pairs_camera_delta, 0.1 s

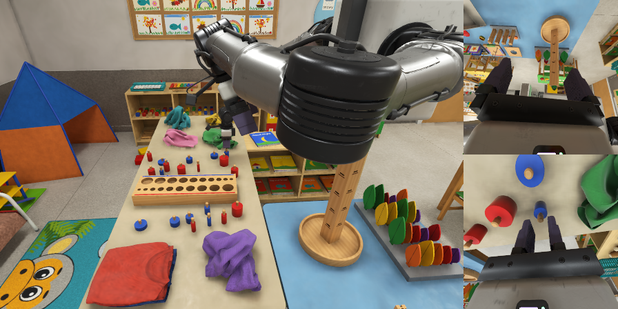R -29 -57 1406, 0 86 51, -4 -51 86, 26. L 39 -83 583, 40 80 44, 10 -51 85, 94. Base. Camera 754, 0 -86 -51

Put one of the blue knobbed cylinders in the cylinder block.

R: position x=+0 y=+8 z=+4
